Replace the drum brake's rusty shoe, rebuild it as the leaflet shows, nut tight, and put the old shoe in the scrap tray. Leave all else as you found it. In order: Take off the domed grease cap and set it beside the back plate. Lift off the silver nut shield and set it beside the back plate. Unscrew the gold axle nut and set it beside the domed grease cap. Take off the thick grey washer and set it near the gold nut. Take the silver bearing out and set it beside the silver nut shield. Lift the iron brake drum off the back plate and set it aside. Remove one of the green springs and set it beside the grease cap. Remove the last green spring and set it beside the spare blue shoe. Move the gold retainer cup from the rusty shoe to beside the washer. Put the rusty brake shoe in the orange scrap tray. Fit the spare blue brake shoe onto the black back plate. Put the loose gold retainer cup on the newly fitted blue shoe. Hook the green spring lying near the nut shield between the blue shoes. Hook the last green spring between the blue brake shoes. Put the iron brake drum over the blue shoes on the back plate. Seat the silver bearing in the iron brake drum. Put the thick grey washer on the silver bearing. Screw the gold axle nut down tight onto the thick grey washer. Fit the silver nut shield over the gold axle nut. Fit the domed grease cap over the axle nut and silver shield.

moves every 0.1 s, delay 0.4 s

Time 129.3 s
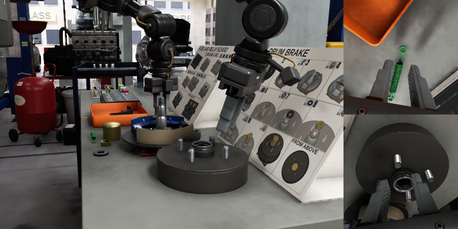C512 R524544412473595515450500413032e498449365 L489564530500600500577500564024e445461558

L500507500500500499500
L499504500
hold
hold
L500499500500500500476
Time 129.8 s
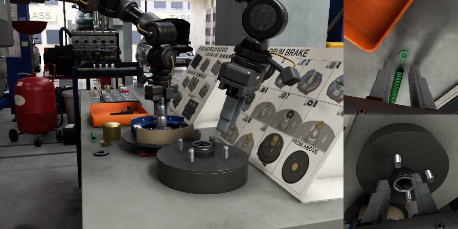C512 R524544412473595515450500413032e498449365 L490570530500600500577500564024e446466556

hold
hold
L500500500
hold
hold
hold
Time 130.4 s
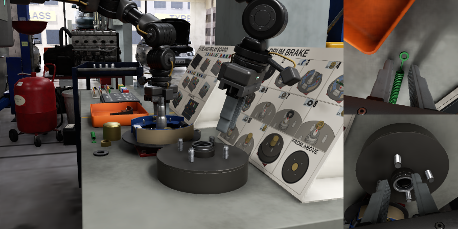C512 R524544412473595515450500413032e498449365 L489571530501600500577500564016e446467557

hold
L500497500
L500491499
L501477497500501500500e500481501
L501464492500502500500
L503455481500505500500
L504455469500507501500
L507463457500510501500
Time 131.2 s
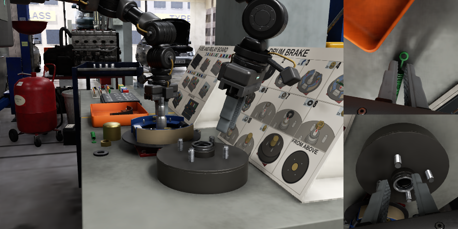C512 R524544412473595515450500413032e498449365 L490569530501600500577499564011e446466557

L508472448500512501500
L509484443500514500500e522488460
L510491440500514500500e522492457
L509500440499514500500e521498454
L509504441499514500500
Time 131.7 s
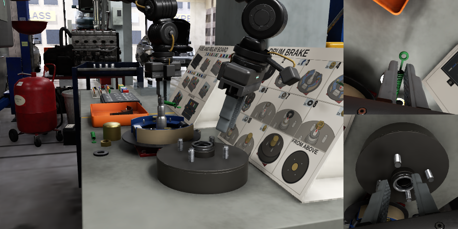C512 R524544412473595515450500413032e498449365 L492550517500600500583500555011e448453553

L509508448500513500500
L507510455500511500500
L505511470500507499500
L503510483500504499500
L501508494
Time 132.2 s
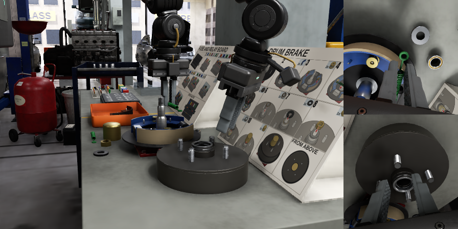C512 R524544412473595515450500413032e498449365 L496547488500600499594500534011e458450532

hold
hold
L500500500
hold
hold
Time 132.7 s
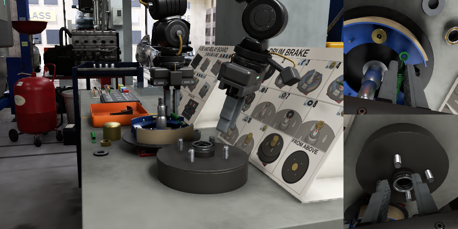C512 R524544412473595515450500413032e498449365 L498552477500600500597500525011e462454519

hold
L500502501
L500505501500501500500
L500510501
L499513500
L499511500
L500506500
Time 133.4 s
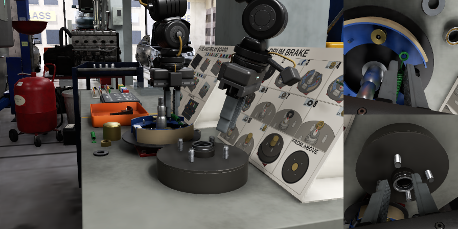C512 R524544412473595515450500413032e498449365 L498553477500600500597500526011e462455519

hold
hold
hold
L500501501500500501513
hold
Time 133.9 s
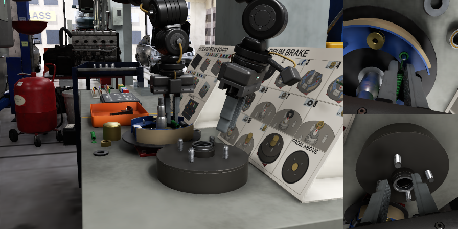C512 R524544412473595515450500413032e498449365 L498557477500600500597500525011e462458518

hold
hold
L500499500
L499496500
L499492499
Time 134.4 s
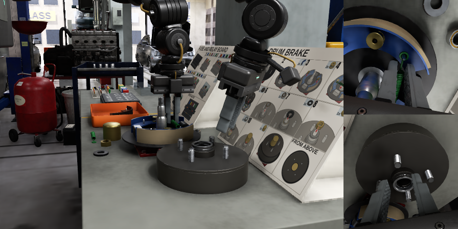C512 R524544412473595515450500413032e498449365 L498557477500600500597500525019e463458518

L499484500
L497478501
L486481505
L471490509e494488523
L456498515e491493532
